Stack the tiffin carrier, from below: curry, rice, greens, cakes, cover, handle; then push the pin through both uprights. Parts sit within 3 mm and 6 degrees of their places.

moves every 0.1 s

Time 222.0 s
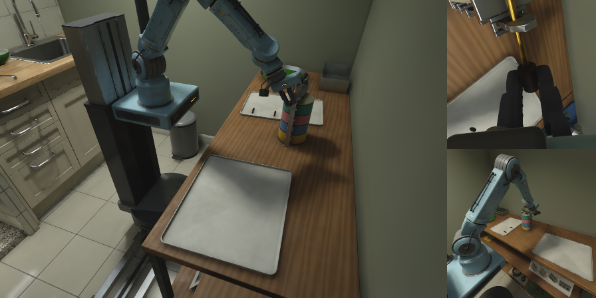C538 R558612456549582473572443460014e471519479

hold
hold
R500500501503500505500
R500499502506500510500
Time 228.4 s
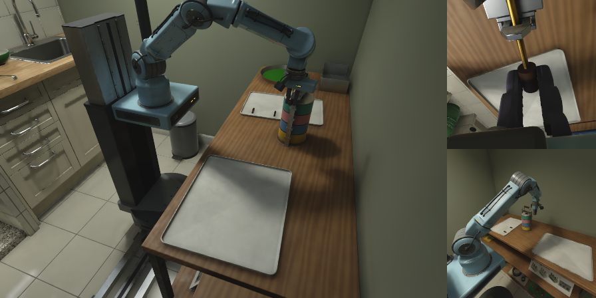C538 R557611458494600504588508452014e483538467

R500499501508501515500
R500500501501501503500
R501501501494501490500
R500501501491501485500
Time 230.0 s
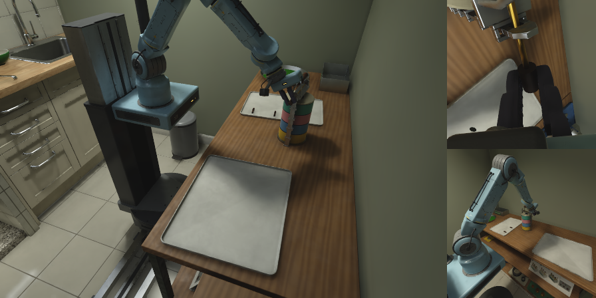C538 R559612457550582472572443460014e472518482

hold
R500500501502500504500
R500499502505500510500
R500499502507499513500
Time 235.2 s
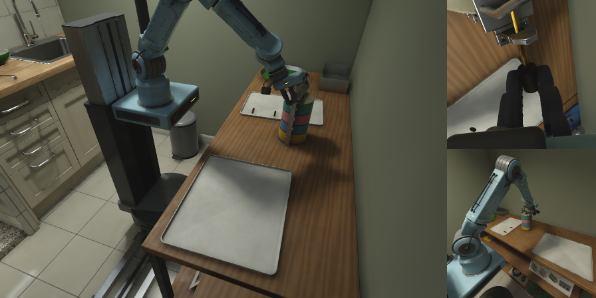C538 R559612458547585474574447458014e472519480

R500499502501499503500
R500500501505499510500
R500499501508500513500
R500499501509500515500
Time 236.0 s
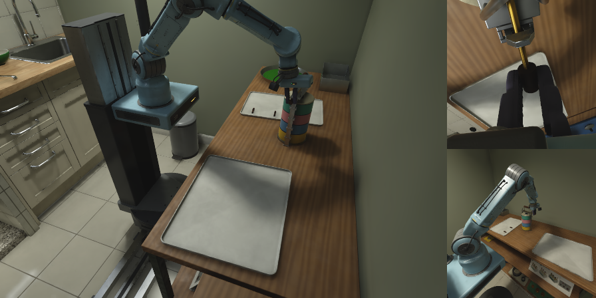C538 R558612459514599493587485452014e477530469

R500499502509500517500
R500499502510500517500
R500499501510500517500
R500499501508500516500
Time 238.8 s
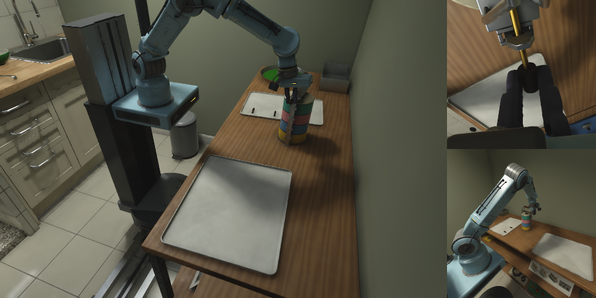C538 R559612459516598491586482453014e476529469

R500498502509500517500
R500498502509500516500
R500499502509500516500
R500499501509500517500
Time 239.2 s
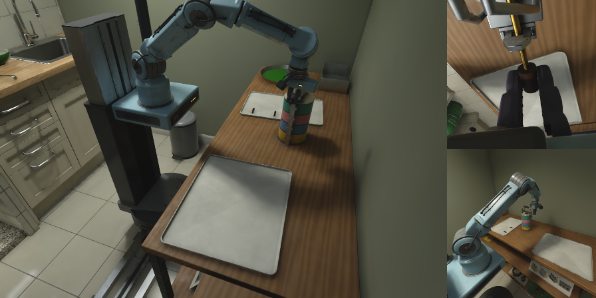C538 R559611459491600505587510452014e485538469

R500499502506500511500
R501500501498500498500
R501501501493500488500
R501501502491500484500e475477496
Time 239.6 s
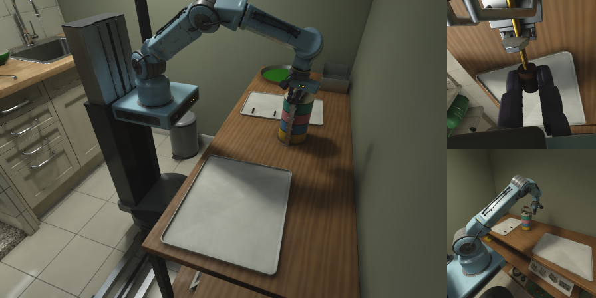C538 R559611459491599505587510452014e486538469

R501501502491500483500
R501501502491500483500
R501500501491500484500
R502500501491500484500
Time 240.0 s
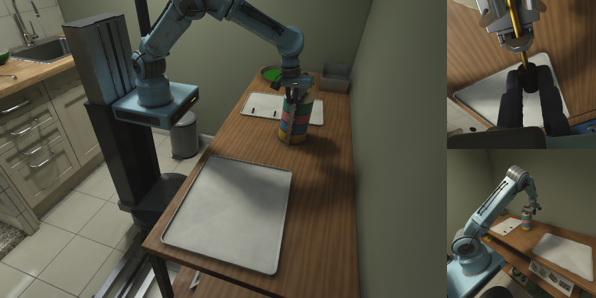C538 R559612459516598491586481453014e477529470

R502500501491499484500
R501500501491499483500
R501500501492500484500
R501500501492500486500
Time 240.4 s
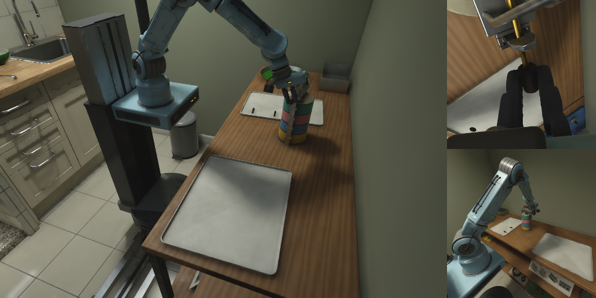C538 R560612459539589478578455457014e472522476

R501500501493499488500
R501500501498499496500
R500499502503499506500
R500500501506500512500
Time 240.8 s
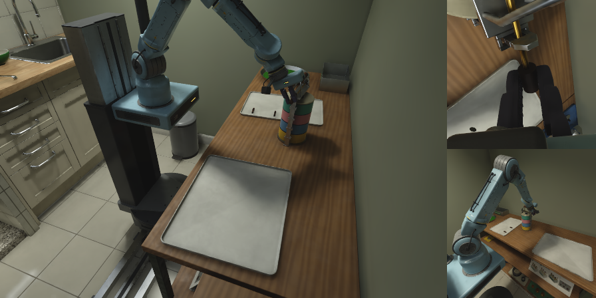C538 R560612459544586475576449459014e472520479

R500499501508500514500
R500499501509500515500
R500499502509500516500
R500499502510500517500
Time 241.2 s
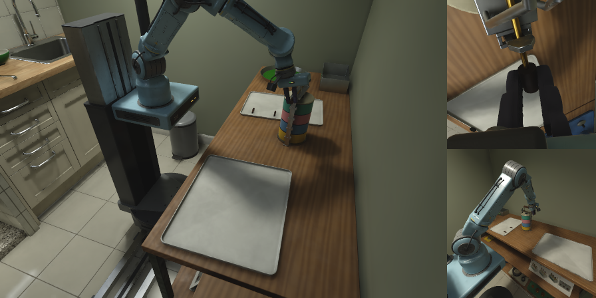C538 R559612459524596487585473454014e475526471

R500499502510500517500
R500498502509500517500
R500498502509500517500
R500499502509500517500
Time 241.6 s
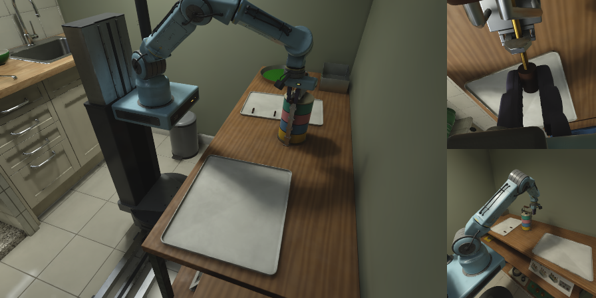C538 R559611460498600501588502452014e483535469

R500499501509500516500
R500499502507500513500
R500500501500500501500
R501501501494500489500
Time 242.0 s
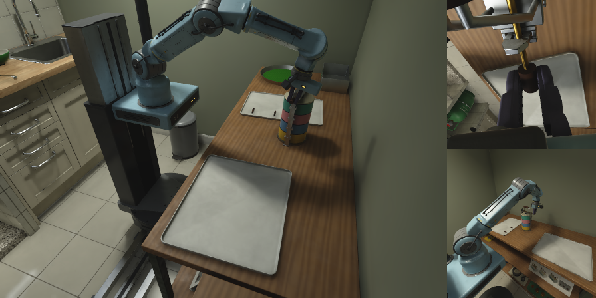C538 R559611460484598509586518453014e489541470

R501501501492500484500
R501501501491500483500e475477497
R501501501491500484500
R501500501491500484500
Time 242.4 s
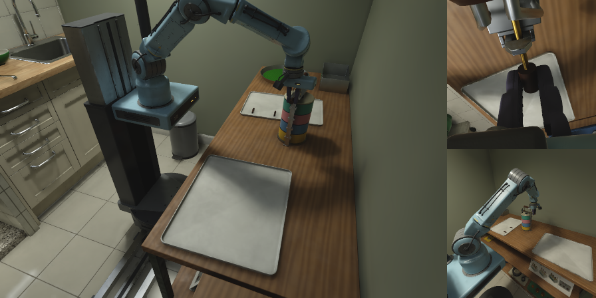C538 R559611460505600497587494452014e479532469

R502500501491500483500
R502501501491499483500
R502501500490499483500
R501500501491500484500
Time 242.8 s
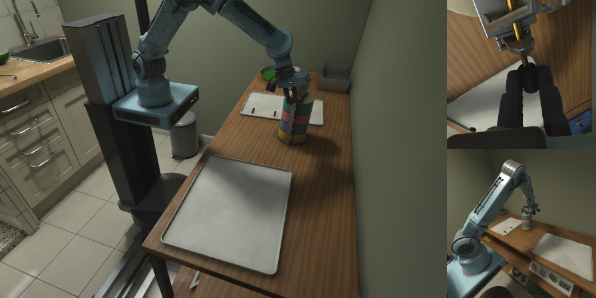C538 R560612460533593482581462455014e473524473

R501500501492500486500
R502500500492499487500
R501500501496499494500
R500499502502500504500
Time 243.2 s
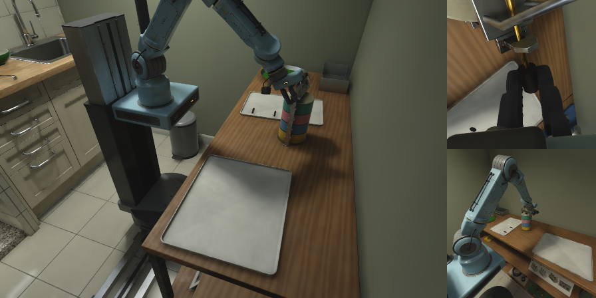C538 R560612460548584473573445460014e473519482

R500500501506499511500
R500500501508499514500
R500499502509500515500
R500498502509500517500
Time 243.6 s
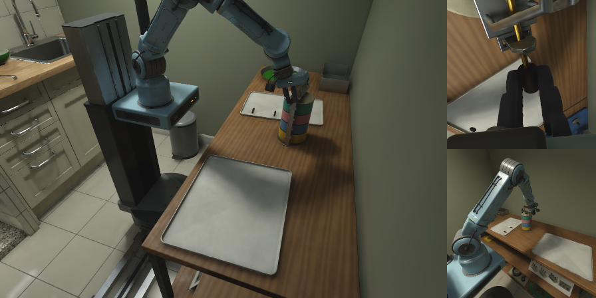C538 R560612460530594483582465455014e473524473

R500499502510500517500
R499499503510500516500
R499499503510500516500
R500499502510500517500
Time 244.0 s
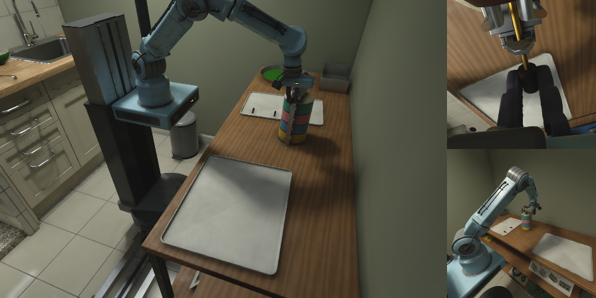C538 R559611460509599495587489452014e480532470

R500499501510500517500
R500499502509500517500
R500499502507500515500
R500500502501500503500
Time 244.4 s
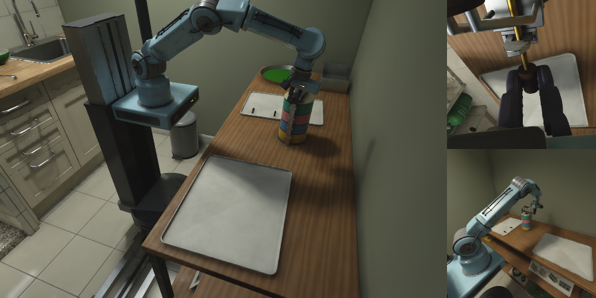C538 R559611460485598509586517453014e490542470

R500501501495500491500
R500500502491500485500e477478496
R502500501491499484500
R502500501491499483500
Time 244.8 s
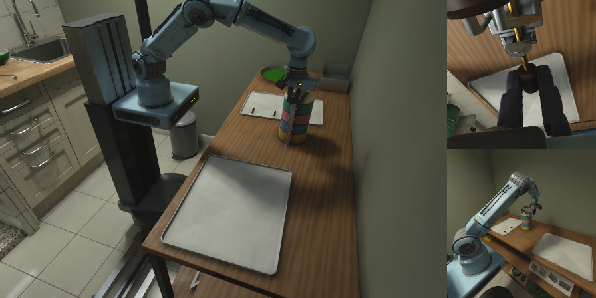C538 R559611460498600501587502452014e482535469

R501500502491500483500
R501501501491500483500
R502501501491499483500
R502500501491499483500
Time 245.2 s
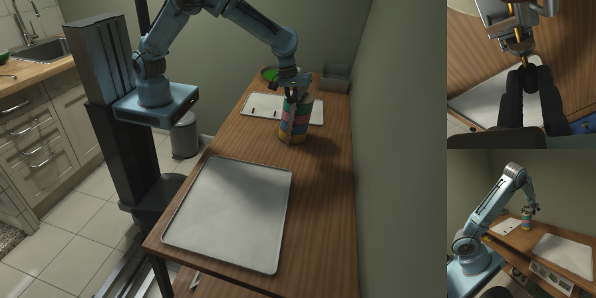C538 R560612460526596486584471454014e474526472

R502500501491499484500
R502500501492499485500
R502501501492499486500
R501500501494499490500
